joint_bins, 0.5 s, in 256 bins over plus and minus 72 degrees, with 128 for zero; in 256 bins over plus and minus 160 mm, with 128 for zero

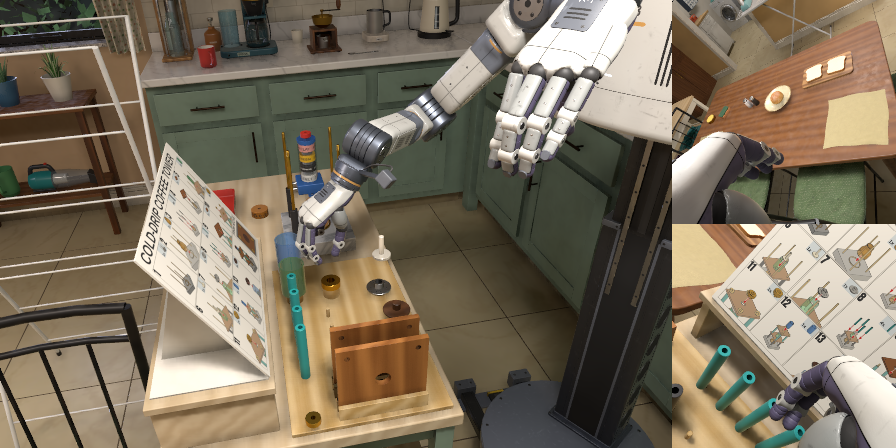R joints 4 41 -12 111 21 -72 39, 512 -345 210, 1 3 -100, 97 -26 0, 23, tips 15 28 125, 23 66 126, 6 66 125, -10 40 66, -21 39 60. L joints 99 29 -74 108 67 -98 74, 539 57 562, 0 0 -100, -100 0 0, 96, tips 15 12 123, 21 -106 124, 4 -106 125, -13 -107 122, -28 -104 102. Torso joints 868. Base. Camera 999 305 773, -53 -67 -52, -76 64 -5

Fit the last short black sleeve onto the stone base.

143 111 107 103 121 144 113 63 128 128 128 128 128 128 128 128 128 128 128 128 128 128 128 128 128 128 128 128 128 128 255 128 128 128 128 128 128 128 128 128 128 128 128 128 128 128 128 128 128 128
